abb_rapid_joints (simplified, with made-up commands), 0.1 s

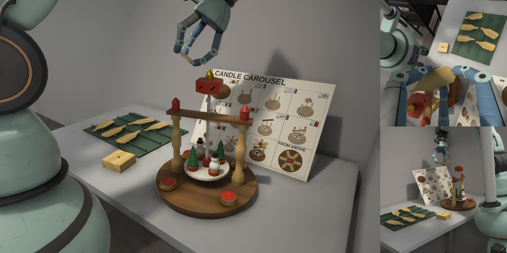R joints 18 19 92 20 92 -7, 383 -41 323, -36 44 -82, 86 -17 -48, 46, tips 0 -33 146, 25 15 146, -27 16 146. Torso joints 279. Base. Camera -150 -400 399, 77 50 -40, 55 -84 1
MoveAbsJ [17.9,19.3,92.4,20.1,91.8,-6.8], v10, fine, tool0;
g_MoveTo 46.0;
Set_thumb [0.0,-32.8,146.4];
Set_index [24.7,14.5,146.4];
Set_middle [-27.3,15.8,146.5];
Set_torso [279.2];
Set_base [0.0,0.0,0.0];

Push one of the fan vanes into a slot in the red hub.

MoveAbsJ [17.7,20.0,91.8,19.6,91.6,-6.7], v30, fine, tool0;
g_MoveTo 30.7;
Set_thumb [0.0,-30.0,145.9];
Set_index [23.6,14.0,146.2];
Set_middle [-23.5,11.9,145.2];
Set_base [0.1,-0.1,0.0];
